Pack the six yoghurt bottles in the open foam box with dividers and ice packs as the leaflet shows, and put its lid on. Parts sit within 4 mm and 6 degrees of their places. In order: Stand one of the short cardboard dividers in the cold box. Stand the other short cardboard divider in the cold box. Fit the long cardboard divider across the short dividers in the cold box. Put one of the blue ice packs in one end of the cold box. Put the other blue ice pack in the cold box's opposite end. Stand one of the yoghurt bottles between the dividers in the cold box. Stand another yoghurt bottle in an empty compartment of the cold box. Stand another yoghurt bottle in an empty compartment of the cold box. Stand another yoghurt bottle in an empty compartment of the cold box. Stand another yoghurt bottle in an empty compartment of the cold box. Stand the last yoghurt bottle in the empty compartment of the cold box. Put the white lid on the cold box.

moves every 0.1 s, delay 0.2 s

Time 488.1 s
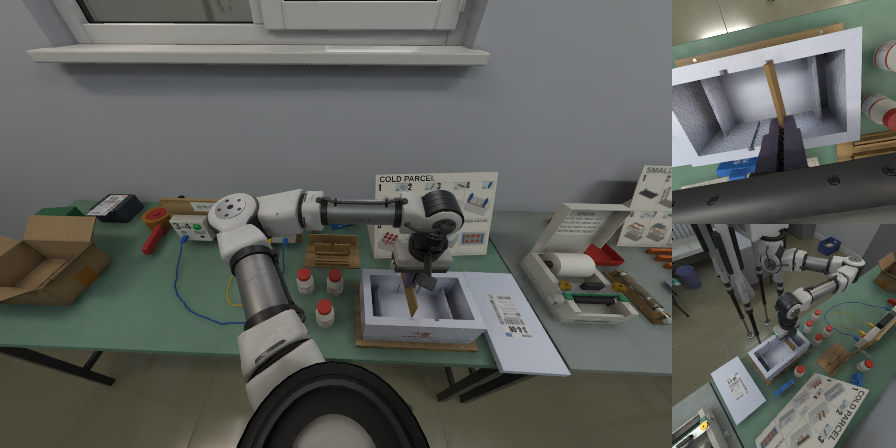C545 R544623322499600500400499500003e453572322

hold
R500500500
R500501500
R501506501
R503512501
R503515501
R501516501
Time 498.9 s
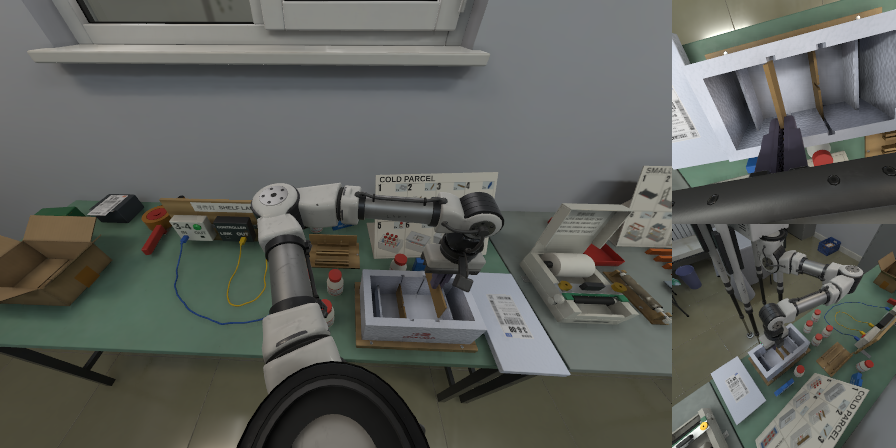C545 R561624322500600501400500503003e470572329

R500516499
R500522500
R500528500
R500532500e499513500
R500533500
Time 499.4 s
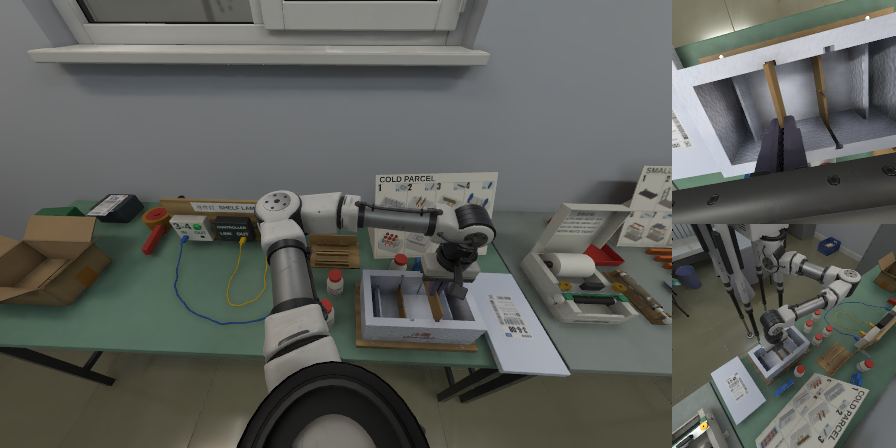C545 R561633321499600499400499503003e471578330

R500530500
R500525500
R500520500
R500514500500500500519
R500507500
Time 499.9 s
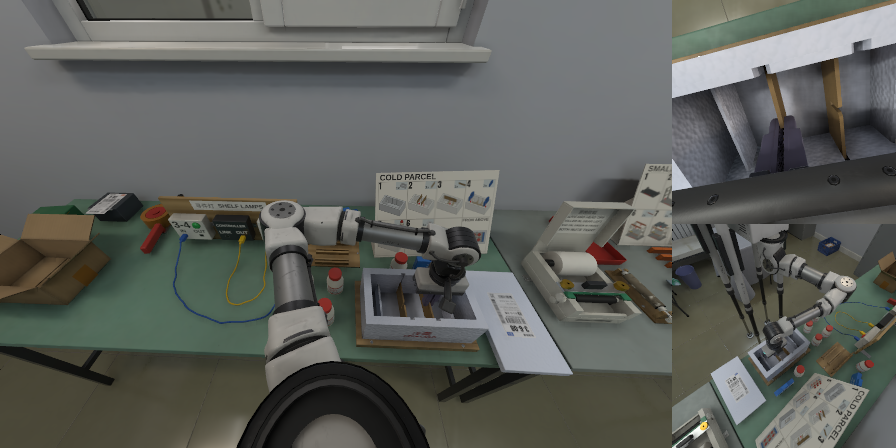C545 R561647321499600499400499503003e471584329

hold
hold
hold
hold
hold
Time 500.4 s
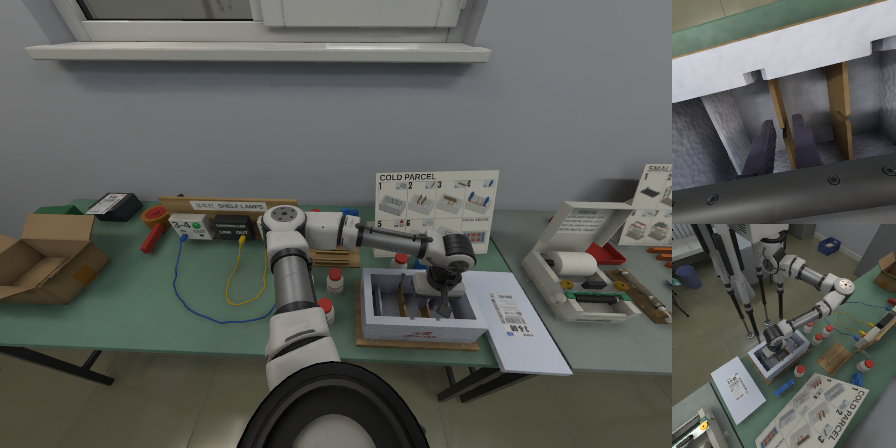C545 R561651321499600499400499503022e471586329

hold
R500486500
R500471501
R499463501500502500500
R498464502500506500504e497481500
R496471504500510500500
R492478508500513500500
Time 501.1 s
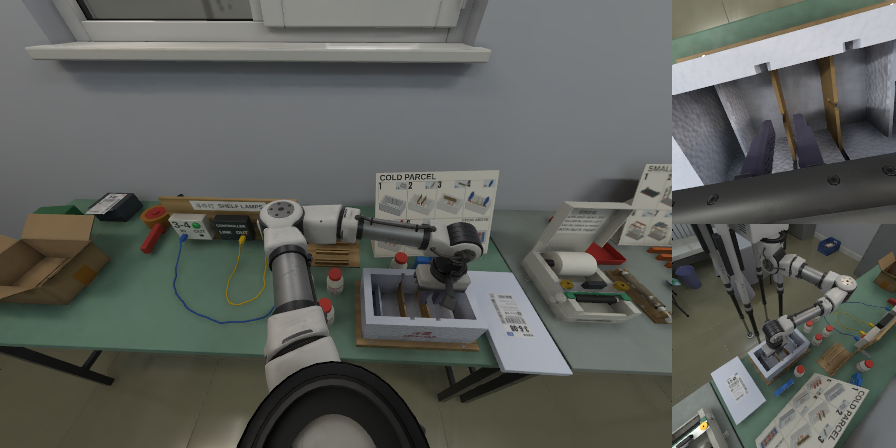C545 R561641321499600499400499504022e470581329

R484484515500516500500
R477486523500518500500
R470490530500518499500
R466494534500517499500e468497485
R464498535500518500500e471498485
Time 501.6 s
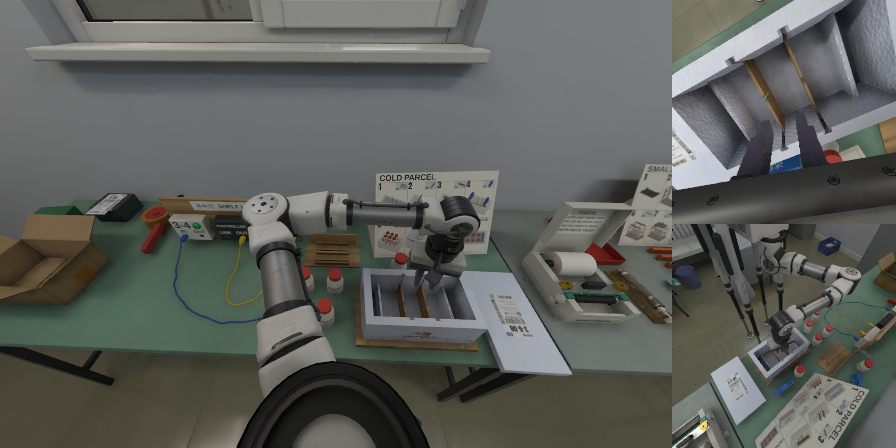C545 R554629327499600499404500529026e464577327

R464499535501519500500
R465500534501519500500
R465501534501518500500
R465501534501519500500
R465500534501519500500e485499489
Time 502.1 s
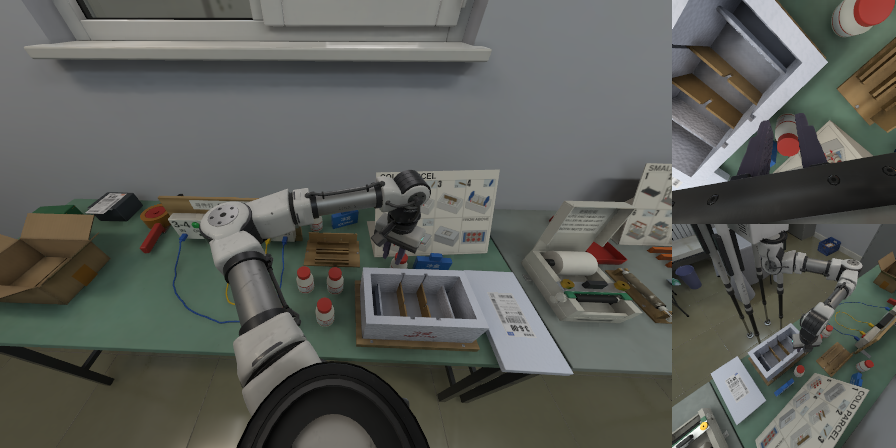C545 R535627345500600499419501559026e448576319

R465500534500519500500
R465500534500519500500
R465501534501519500500
R465500535501519500500
R466501534501519500500e496498497
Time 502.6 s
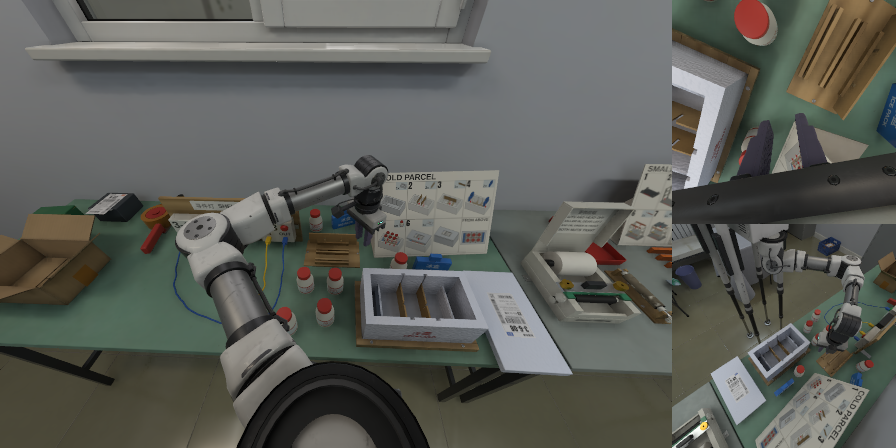C545 R516627363500600499444501583026e441578313

R467503533501519500500e498498499
R469509531501519500500e499501500
R472517527501519500500
R477525522501518501500
R482530518501516501500
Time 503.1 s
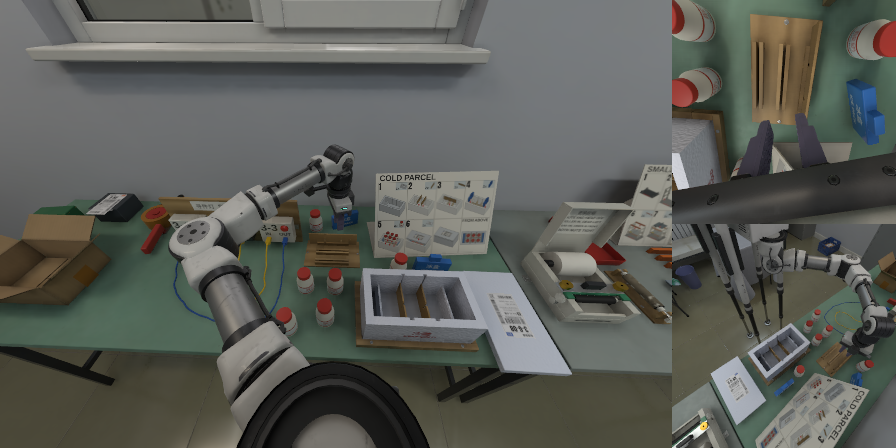C545 R498630381501600499475501597026e439579312

R487527512501513500500
R492519508501509500500
R496509504
R499503501500501500500
R500500500
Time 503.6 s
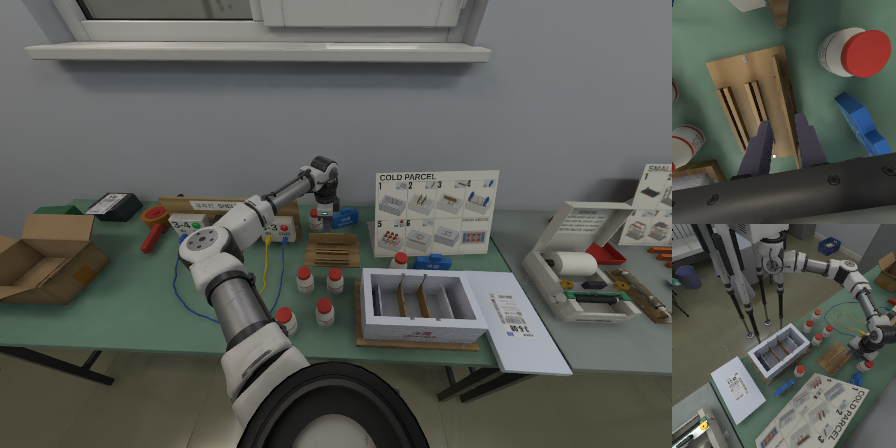C545 R489642389500600500501500600026e440585312

hold
hold
hold
R508506501
R515513501e507503505
R516519501
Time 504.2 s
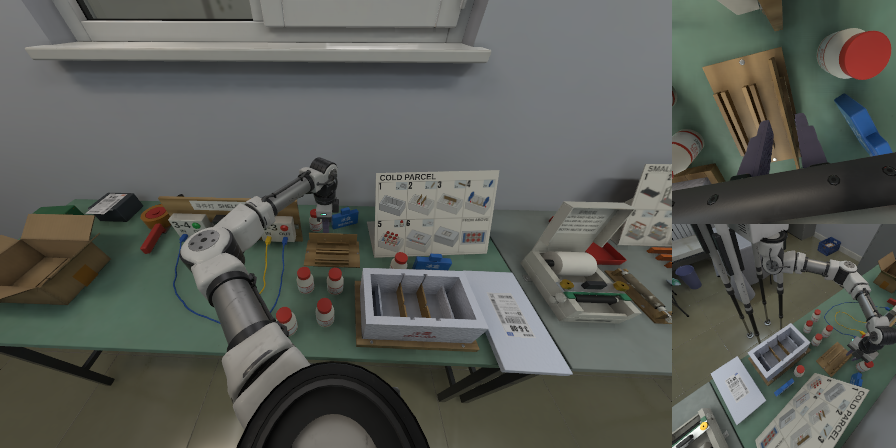C545 R489643389500600500502500600026e440586312

R511521501
R506519500
R502514500
R500507500
hold
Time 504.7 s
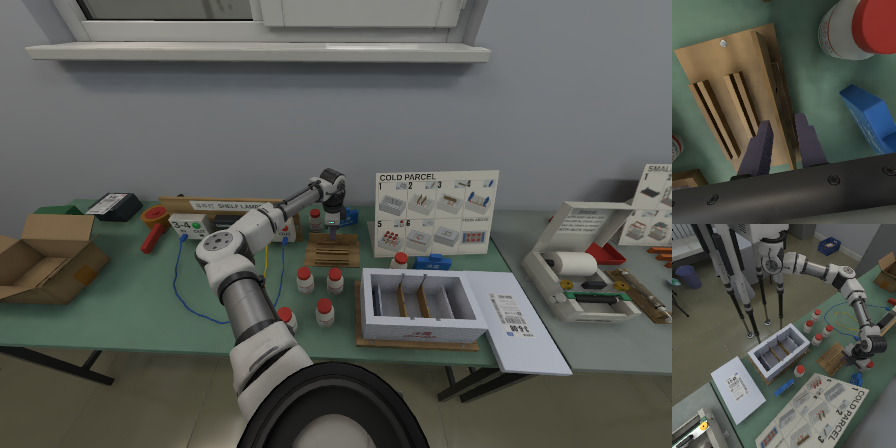C545 R495653390500600500502500600026e443590315

hold
R500500500500500500474
hold
hold
hold
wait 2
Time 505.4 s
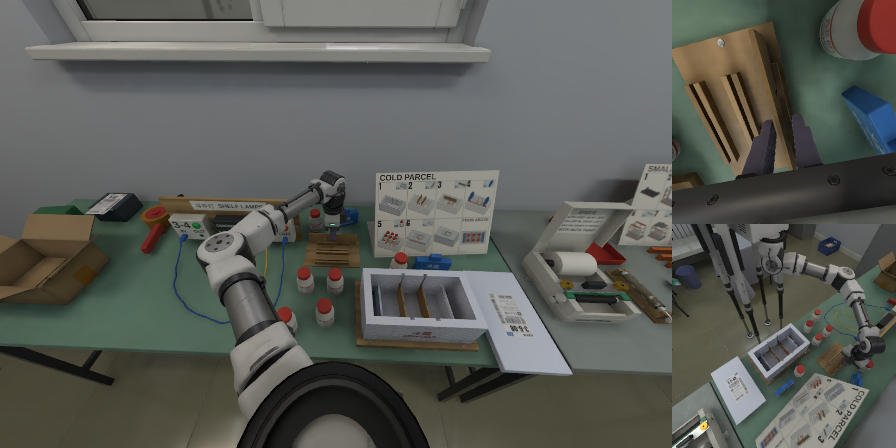C545 R495654390500600500502500600012e444591315

hold
hold
R500488502
R500474502
R500459501e497476501
R502451497
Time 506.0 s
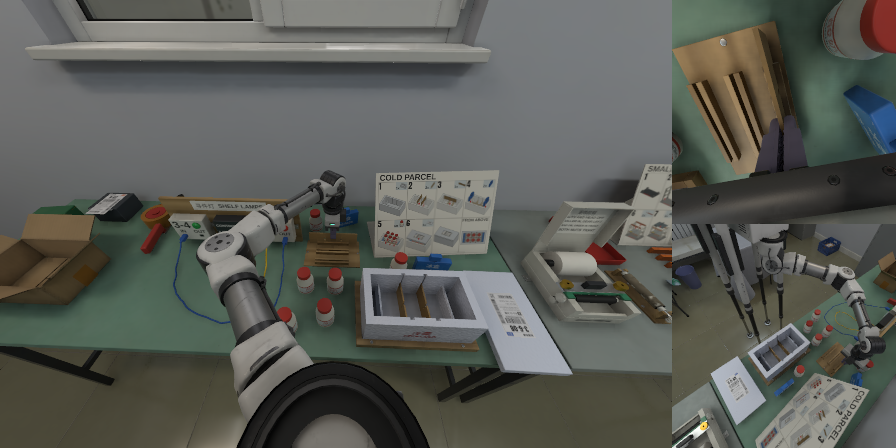C545 R495653389500600499502501600003e444590315

R509449489
R516454481500500500500
R523465472
R529476465e498486498
R533487461e499491499
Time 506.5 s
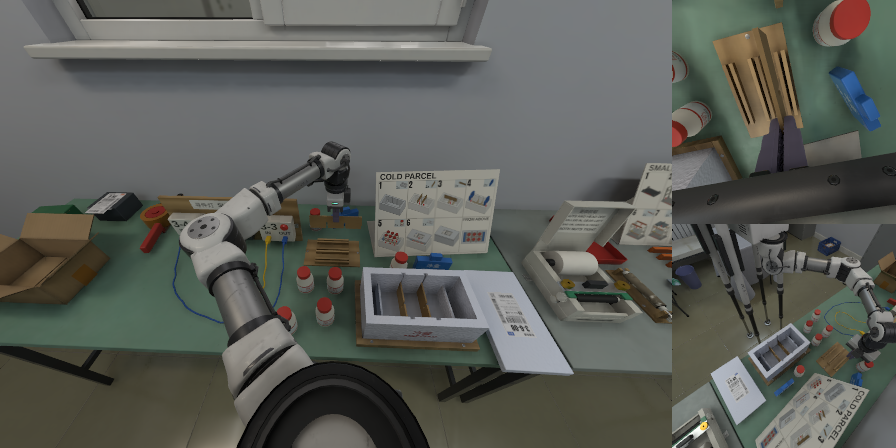C545 R498628385500600500502500600003e442578314

R534495459e500497500
R535500457e501500501
R535501457e505501504
R535500458e508500506
R535500458e511498508
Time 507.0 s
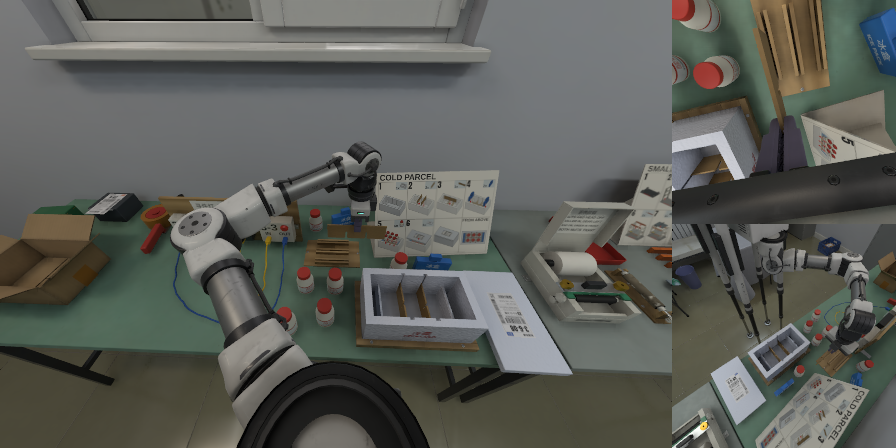C545 R515622365500600501502499600003e441575314

R535500458
R535500458
R535501458
R534501459e524495514
R533500460
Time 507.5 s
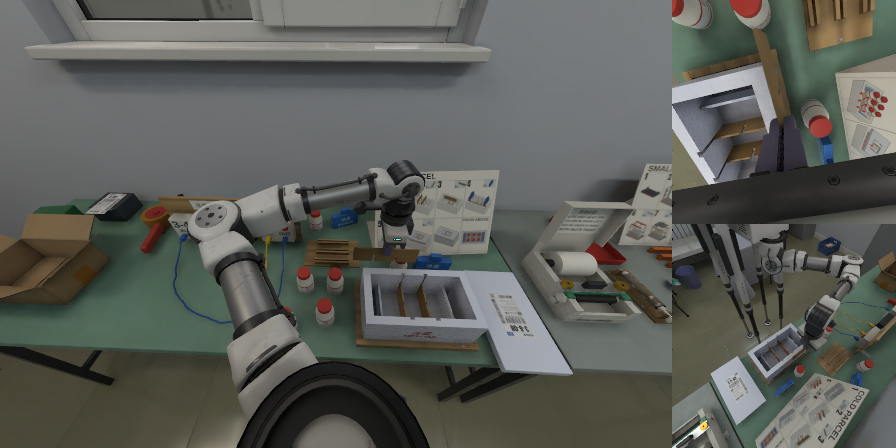C545 R534621343500600501502499600003e447574318

R530500463
R523502471
R516503481
R508502491
hold
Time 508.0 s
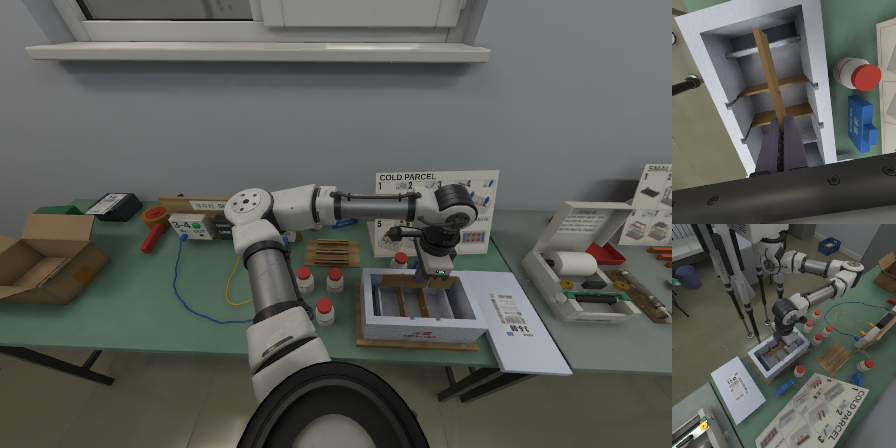C545 R551622323500600501502499600003e460572325

hold
hold
R500509500
R500519499
R500526499e498509500
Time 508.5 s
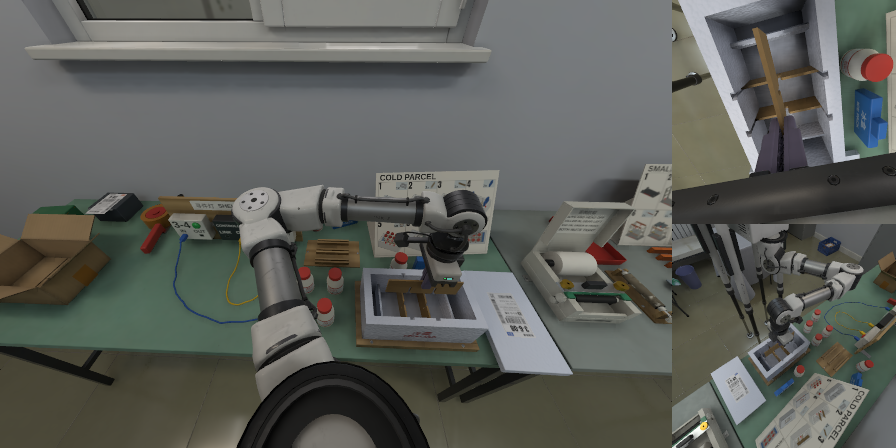C545 R553623321500600501502499600003e462573326

R499529500
R500525500
R500520500
R500519500
R500521500
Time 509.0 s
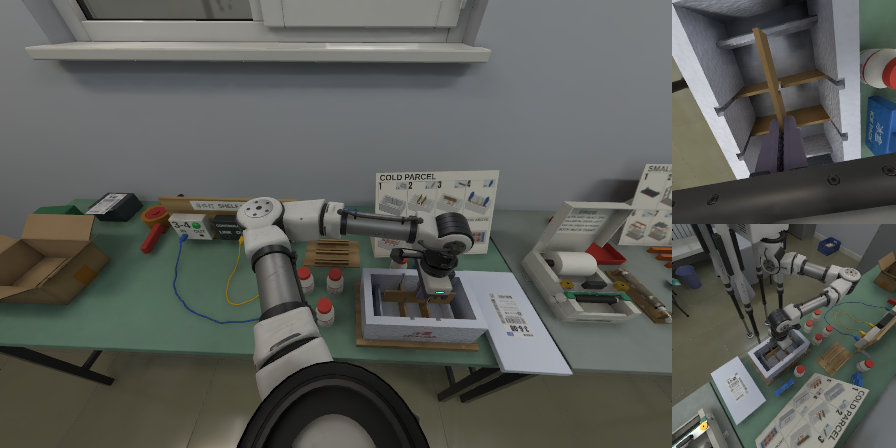C545 R553636321500600501502499600003e462578326

R500522500
R500522500
R500519500
R500515500500500500519
R500508500
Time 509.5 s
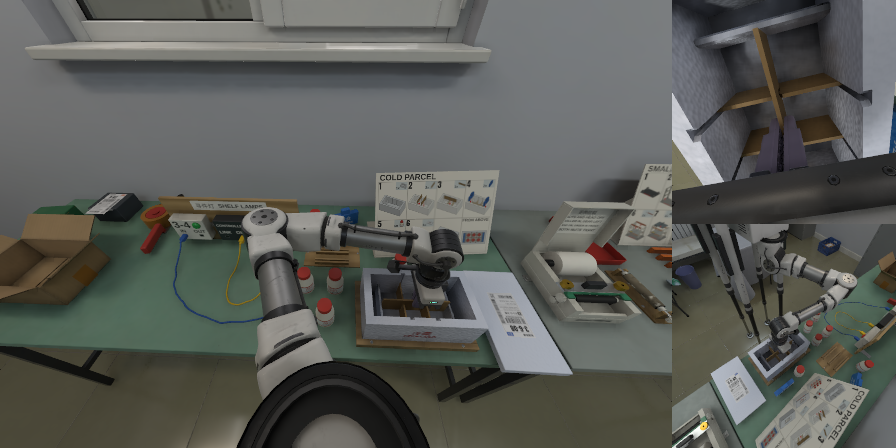C545 R553648321500600501502499600003e462585326

hold
hold
hold
hold
R500500500
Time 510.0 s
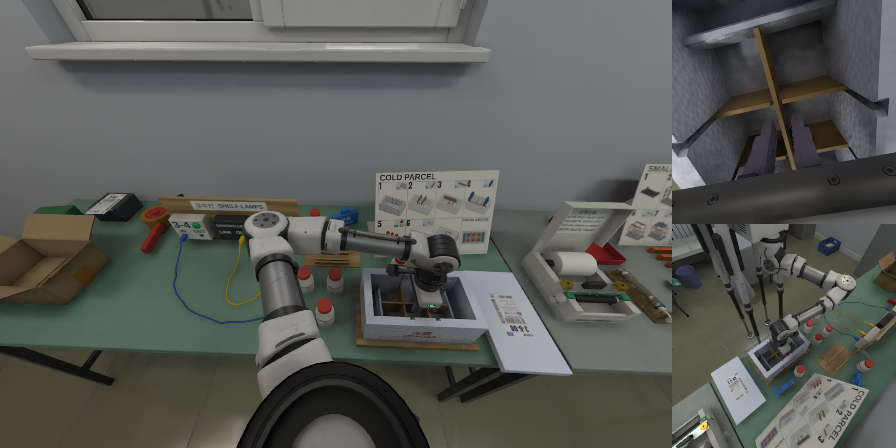C545 R553651321500600501502499600022e462587326

hold
hold
R500485500e500488501
R500469500
R500463501500497500500
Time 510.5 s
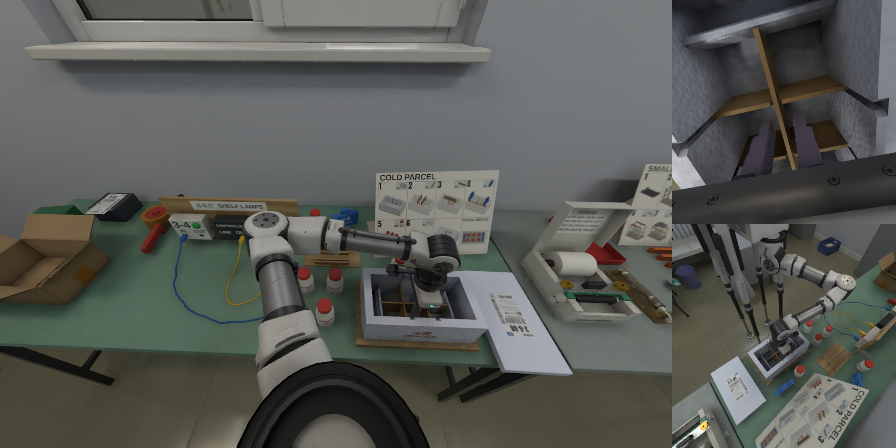C545 R553650321500600501502499600022e462587326

R500467501500492500500
R501476503500488500500
R503485504499486501532
R504489506499485501500
R505490508500484500500e506493502
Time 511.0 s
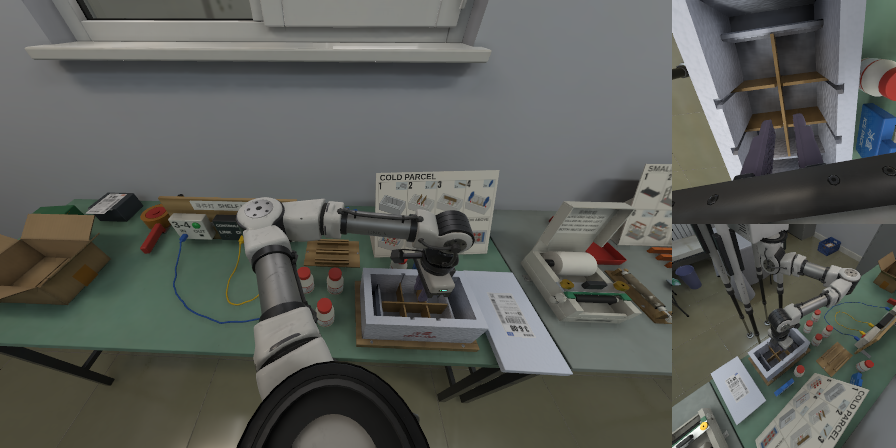C545 R553634322500600501490499599022e462579326

R507491511500482500500e506491502
R510492513500481500500
R512493517500481500500
R514493521500481500500
R516496524500481500500
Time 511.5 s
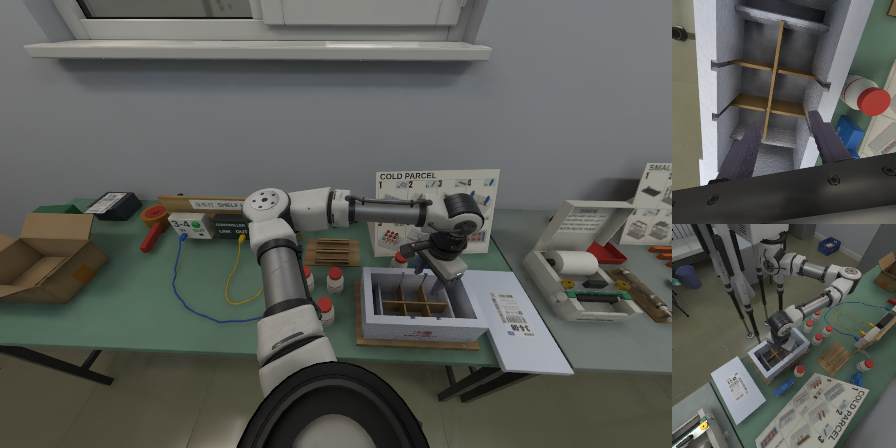C545 R557628327500600501459499591054e466574328

R517498526500480500500
R517499526500480500500
R516500525501481500500e516495504
R516500524501481500500
R516500523500481500500
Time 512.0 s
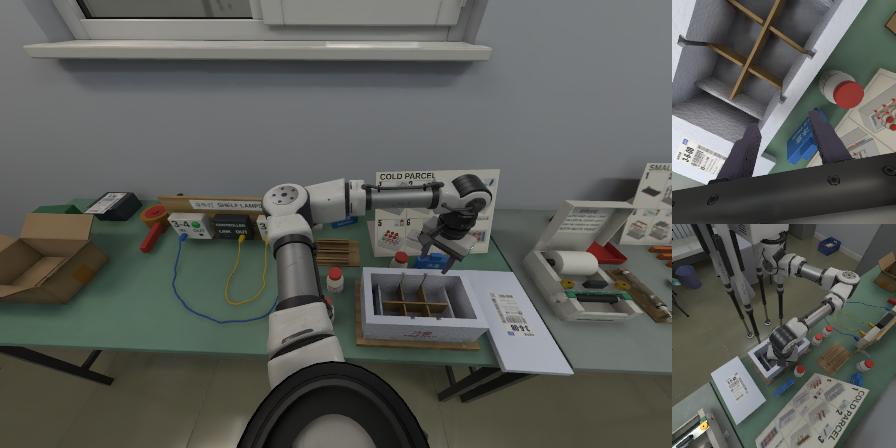C545 R566626340500600500429500570054e474573331

R515502522500480500500
R514504522501480499500
R513507520501481499500
R512510518500481500500e514502502
R511513516500481500500e514504502
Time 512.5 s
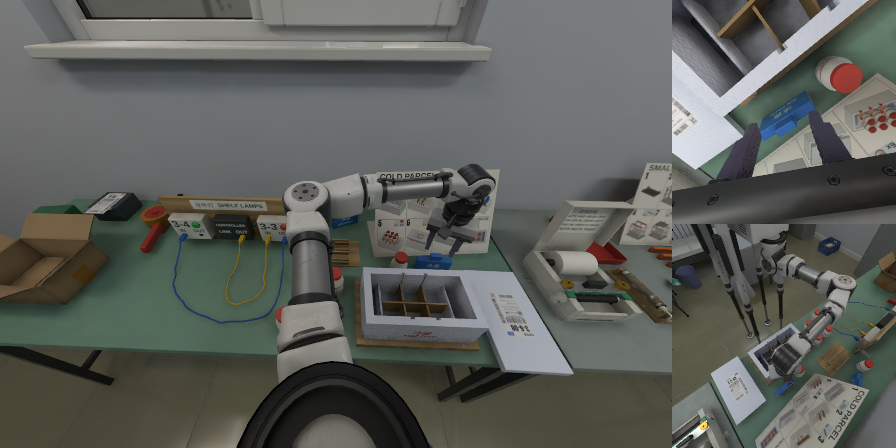C545 R573627352500600500409500540054e484573333

R509515514500483500500e510505501
R506514509500487500500
R504509506501491500500
R502504503
R501501501500499500500
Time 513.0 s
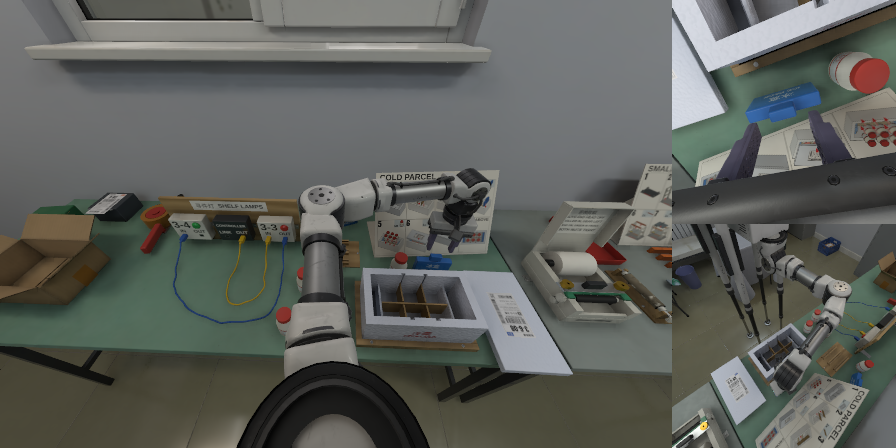C545 R578635359500600500401500512054e491576333

hold
hold
R500513498500499500500
R500525497500497500500
R500528498
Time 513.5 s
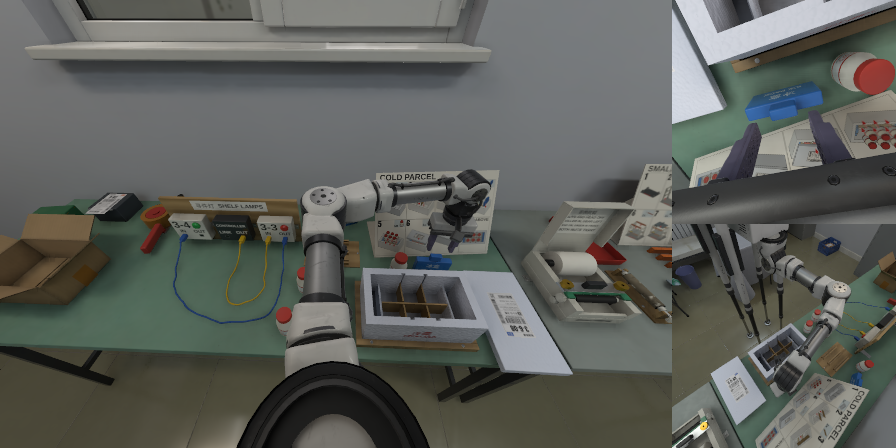C545 R579636360500600500400500509054e491577334

R500521500
R500511500
R500504500
hold
R500500500501500499475
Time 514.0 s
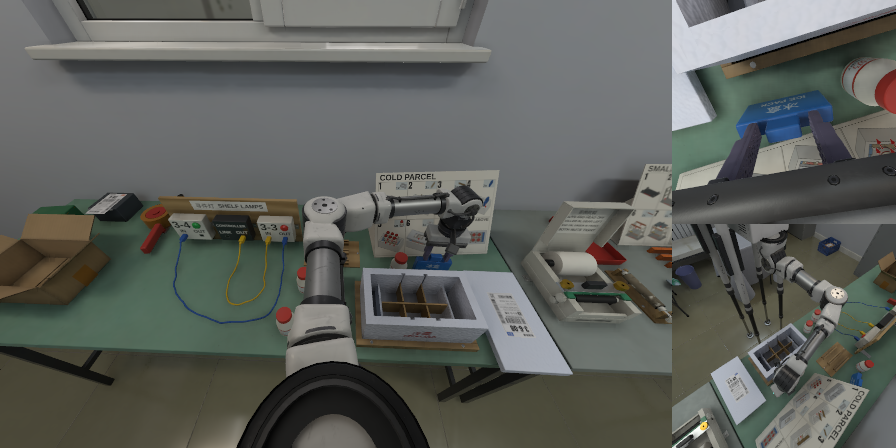C545 R578646359499600500400499507054e491583334

hold
R500499500500500500500
hold
hold
hold
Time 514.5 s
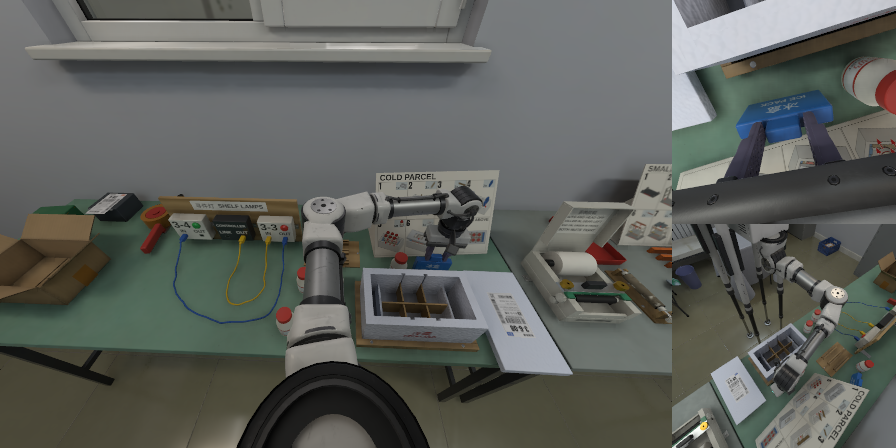C545 R578646359500600501400500507036e491583333

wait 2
R500491500500502500500e499493500
R500481500500504500500
R500473500500510500500
R500471500500515500500
R500470500500518500500e501483500
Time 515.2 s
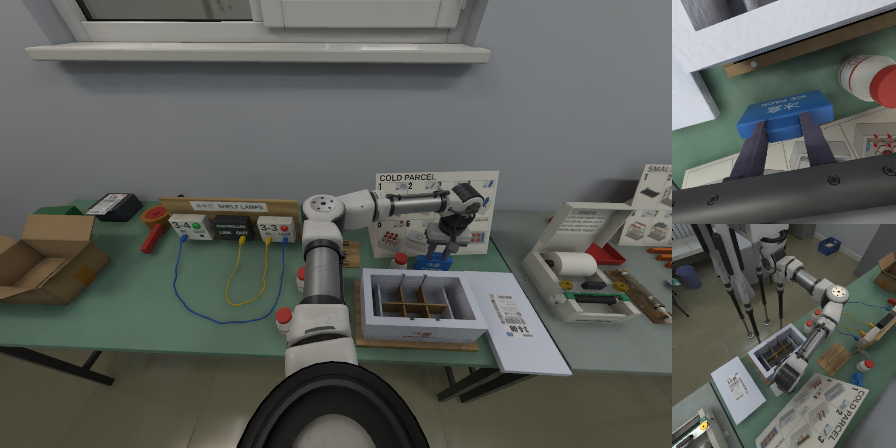C545 R578643359500600500400500510036e491581333

R500471500500519501500e500481499
R500470500500519500500
R500470500500519500500
R500473498500518500500
R501476496501517500500
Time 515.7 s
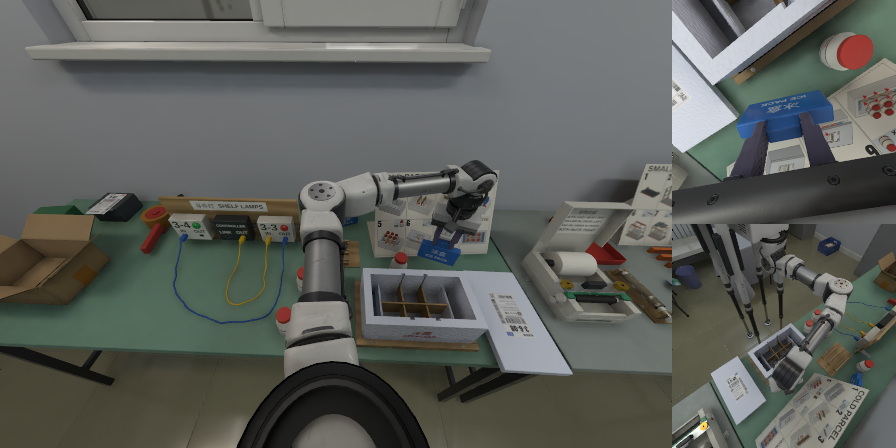C545 R579627359500600500409500541036e491573333

R501481493501516500500
R500485491500515500500
R500489488500515501500e500492499
R500491484500515500500e498493499
R501494479500517500500e496496499
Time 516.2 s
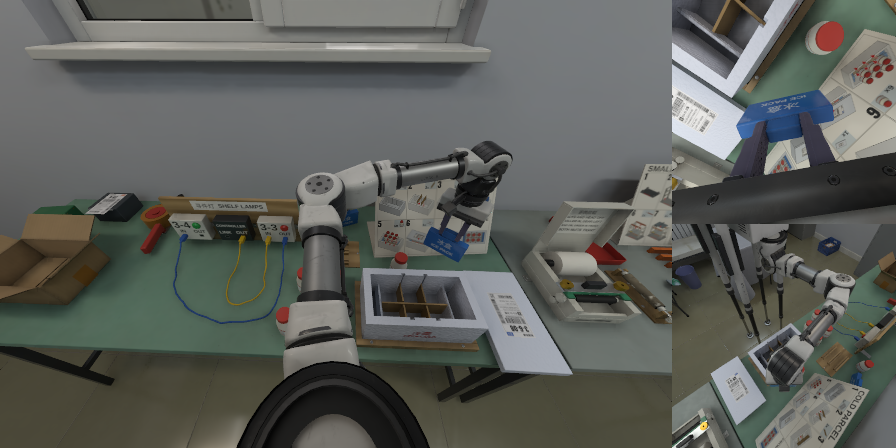C545 R579616356500600501426500567036e491568333

R501496475500518500500
R501498473500518500500
R501499471499518500500
R501499470499519500500
R501500469500519501500e500499500
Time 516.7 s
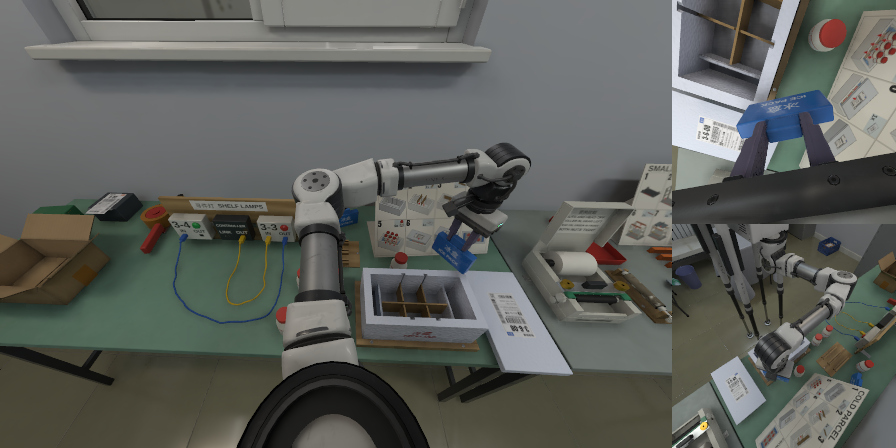C545 R579613345500600501450499587036e490566333

R501500467500519500500e501499500
R501500465500518500500e503499500
R501500468500517500500e505500500
R501500475500516500500
R500501485499512500500
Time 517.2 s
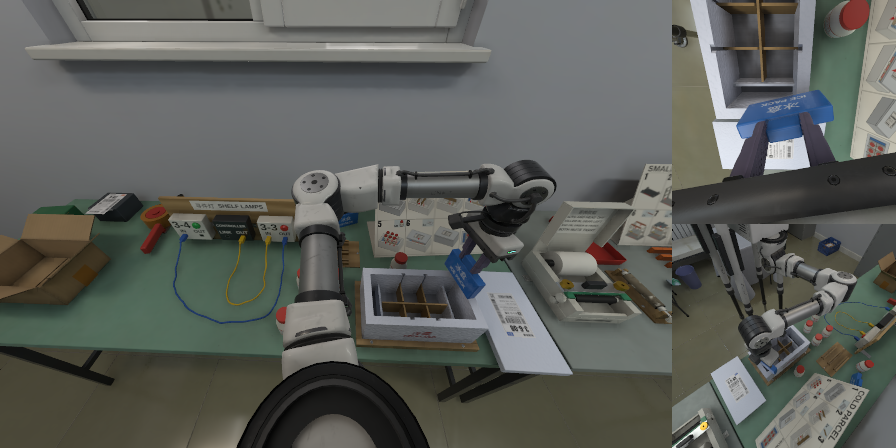C545 R580613328500600501483499598036e490567333

R500501493499508500500
R500501498500504500500
R500500500
hold
hold
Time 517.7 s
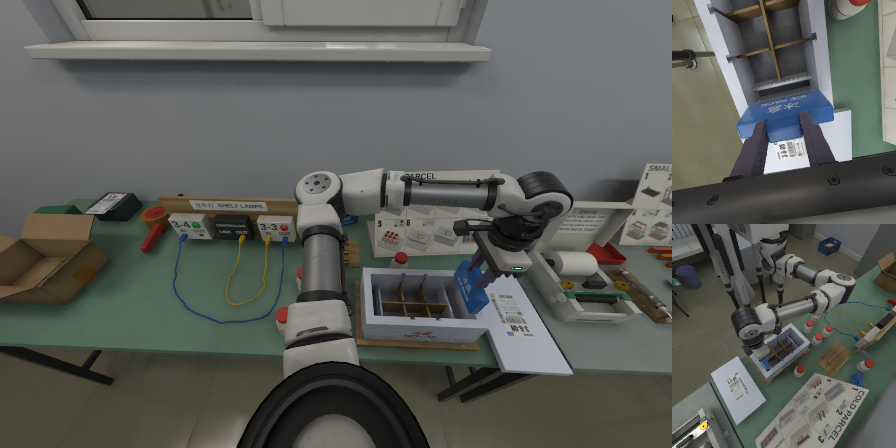C545 R580613320500600501502499600036e491568333

R500508499499500499500
R500518498499500498500
R500528499499500498500
R500532500e495517501
R500533500e497515501
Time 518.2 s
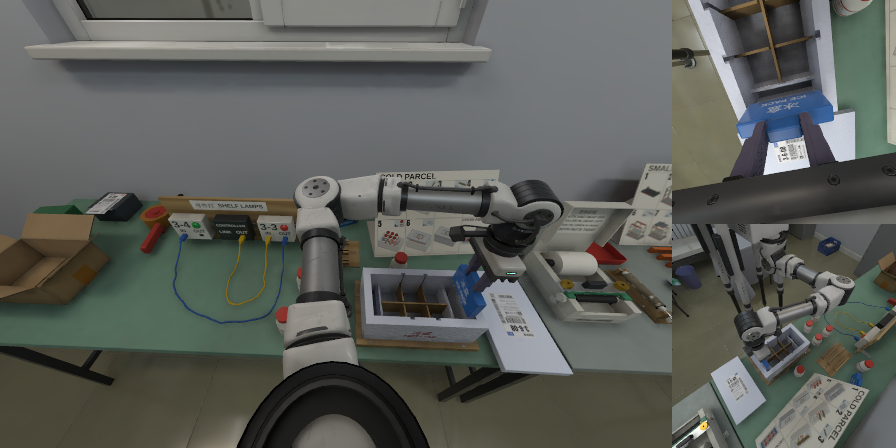C545 R580618320502600500502500600036e490571333

R500530500e499513500
R500530499
R499529499
R500521500
R500516500500500500512
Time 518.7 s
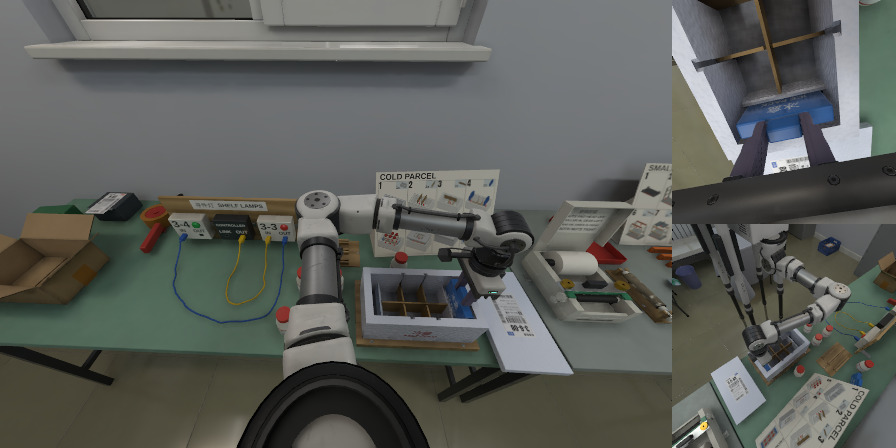C545 R580635320502600500502500600036e489579333

R500508500
hold
hold
hold
hold
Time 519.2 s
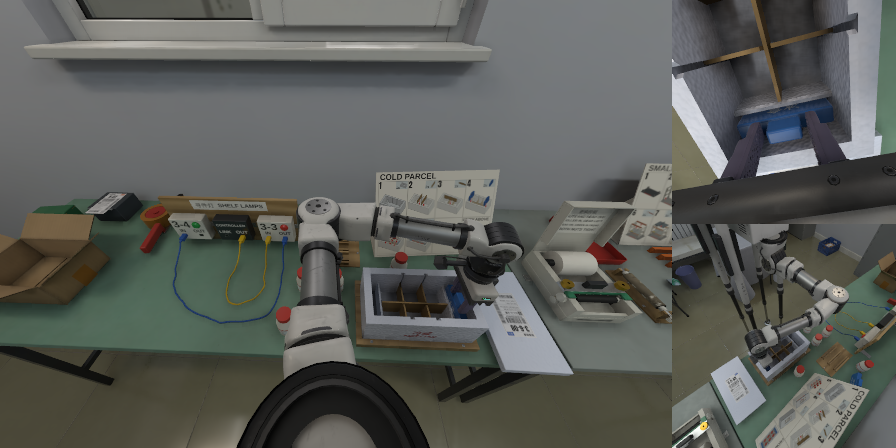C545 R580641320502600500502500600048e489583333

hold
hold
hold
hold
hold
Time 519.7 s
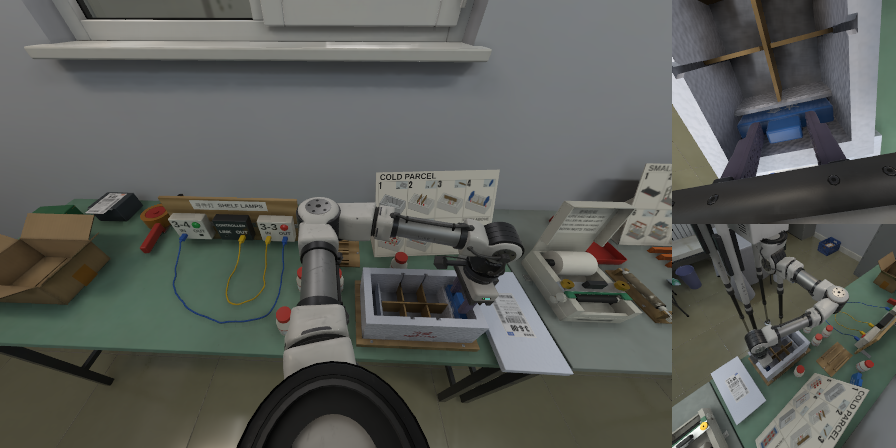C545 R580641320502600500502500600048e489583333

hold
hold
hold
R500498500
R500485500500498500500e501490500
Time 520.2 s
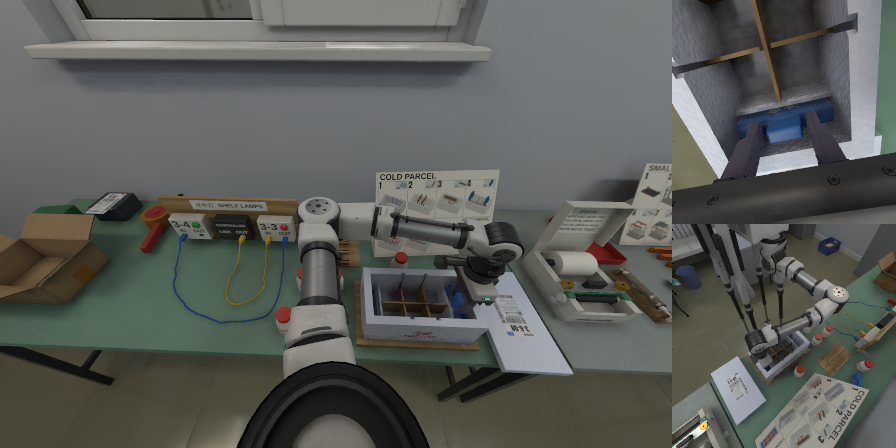C545 R580641320502600500502500600048e489583333

R500471500500495500500e500482501
R499461502500490500500
R497459503500484501506
R494460508500481501500
R490468512500481500500e489482498
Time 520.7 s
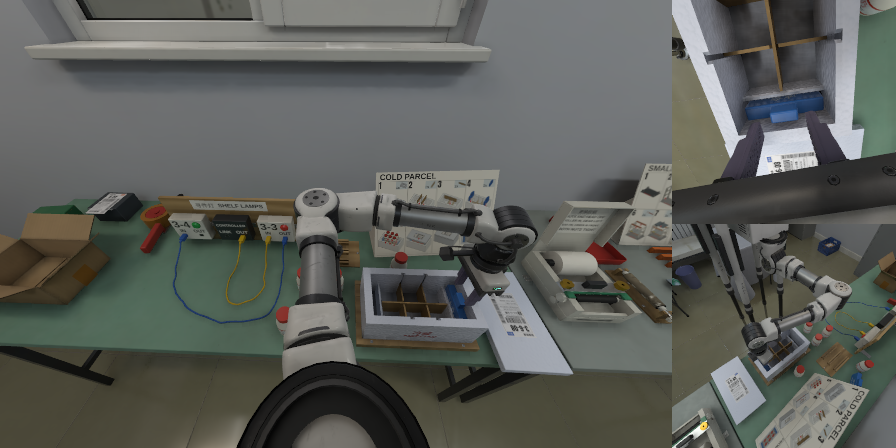C545 R580628320503600500491500600048e489578333

R484476518500482500500e482486497
R478484524499481500500e476488495
R473492530499481501500e472494494
R469495534500481501500
R467498536500481500500
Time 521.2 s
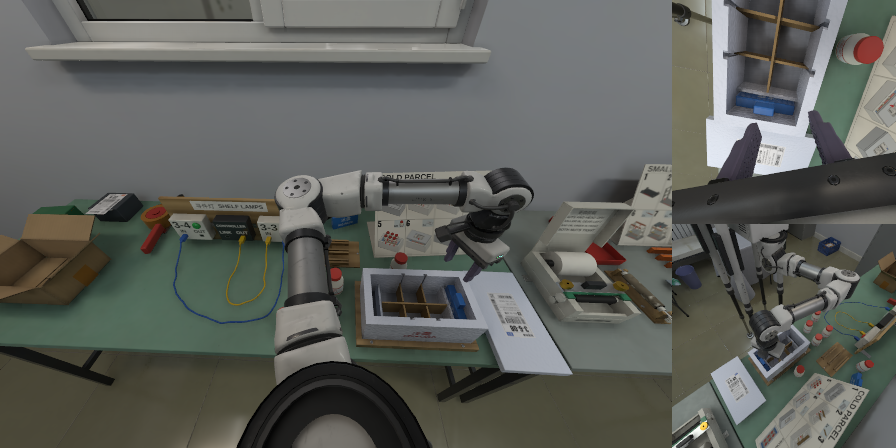C545 R572615329502600500457501590054e482569332

R467500536500481500500
R467501537500481500500
R467501538500481501500e478499492
R467500538500481501500e480498492
R469500538500481501500e484497493
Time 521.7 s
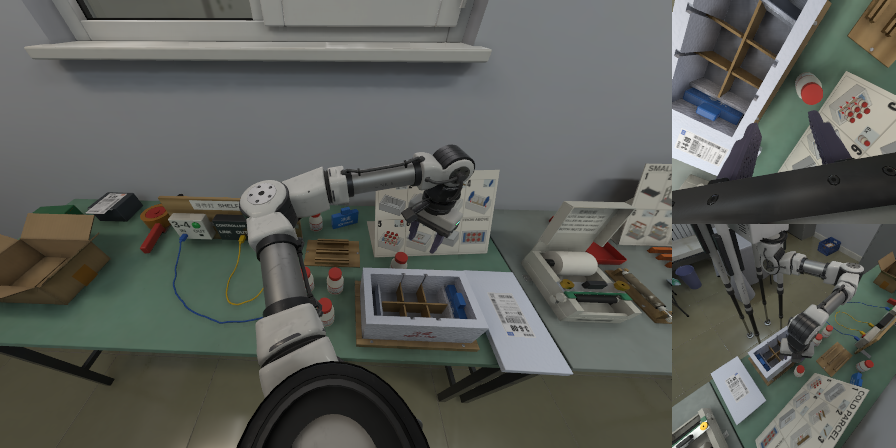C545 R554614348502600500429501570054e466570328

R470500539500481500500e487499494
R470500540500481500500e490498495
R470500541500481501500
R471500541501481501500
R472500541501481500500
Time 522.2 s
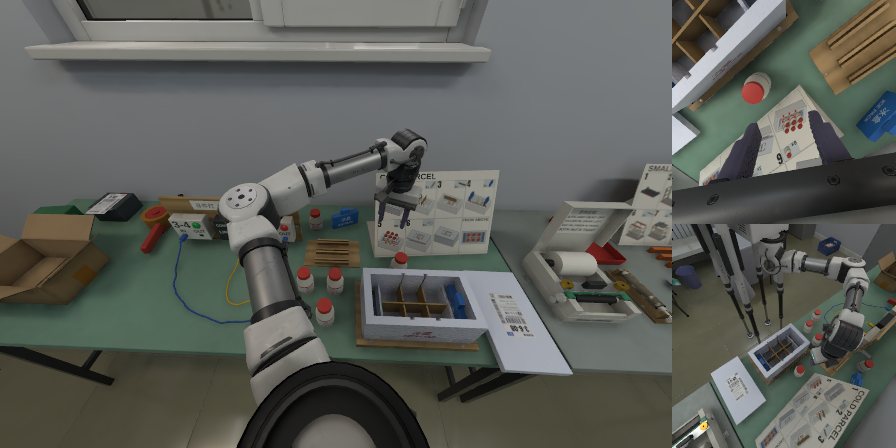C545 R537614369501600500409501541054e458569324

R473500541500481500500
R473500542500481501500e509496504
R474500543501481501500e512494505
R475500544501481500500
R475500543501481500500
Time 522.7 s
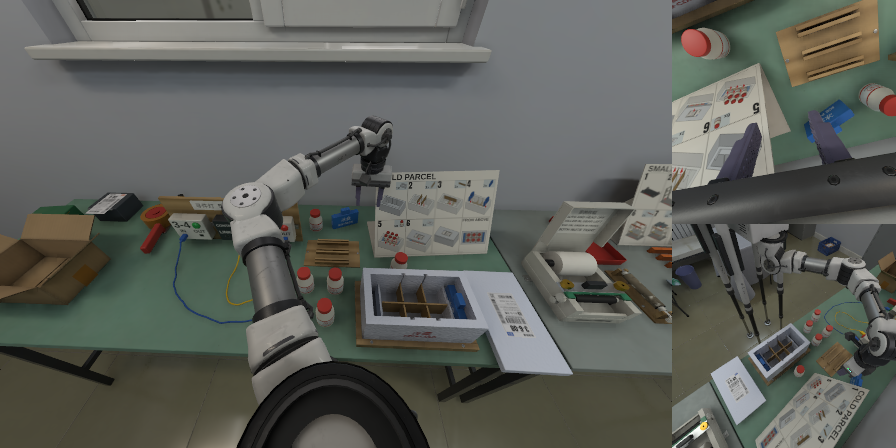C545 R522614391500600500400500507054e460569325

R475501542500481501500
R477503539501482501500
R483511531501486501500
R487521523501490500500
R493535514501495500500e509514503
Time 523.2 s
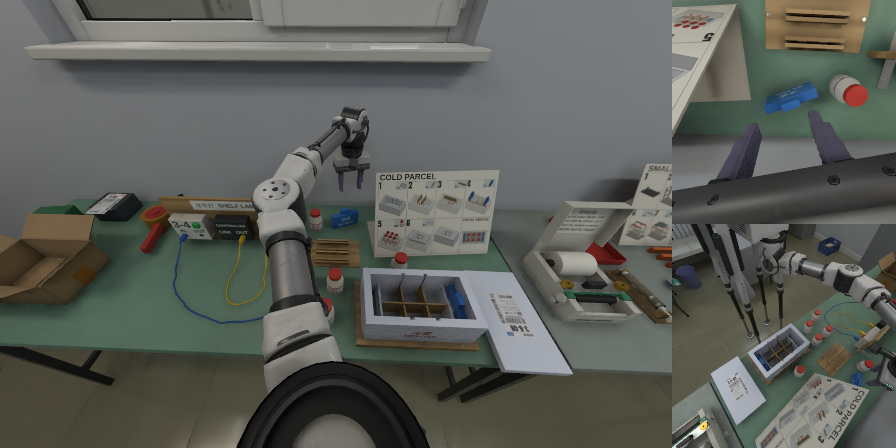C545 R509615412500600500404500473054e471569329

R497543506e500517501
R500537501
R501525500
R501512500
hold
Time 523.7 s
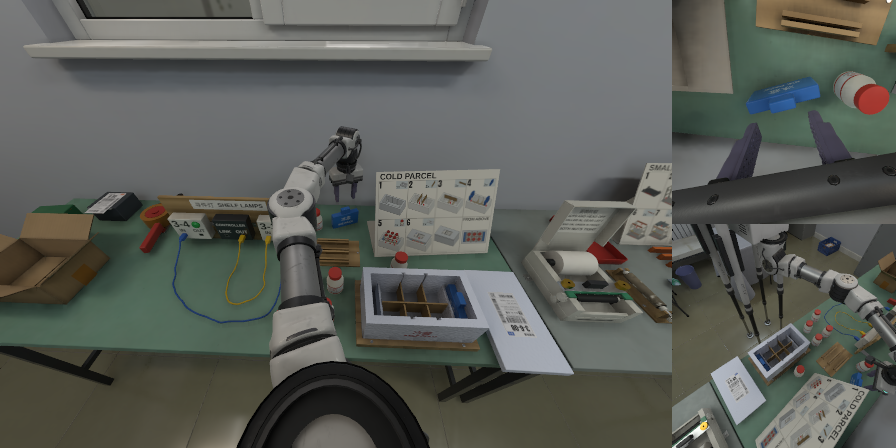C545 R506632417500600500406500466054e476576331

hold
hold
R500512499500498500500
R501525497500496500500
R501528497
R501521499
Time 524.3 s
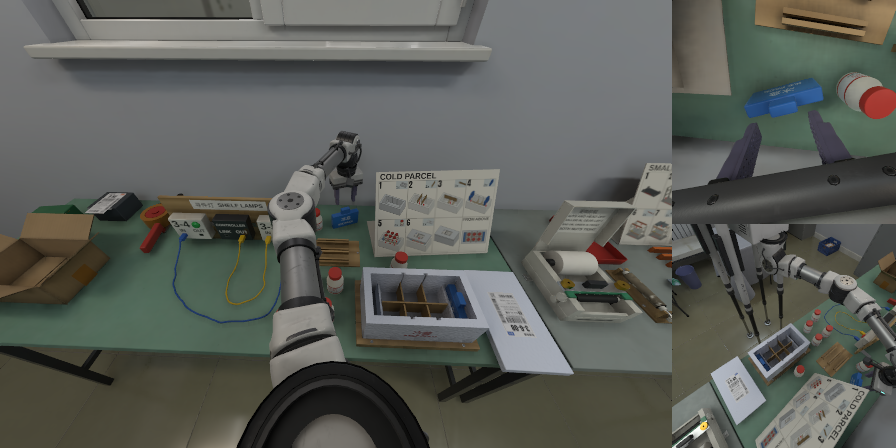C545 R506636417500600500406500465054e476578331

R500511500
R500504500
hold
R500500500500500500475
hold
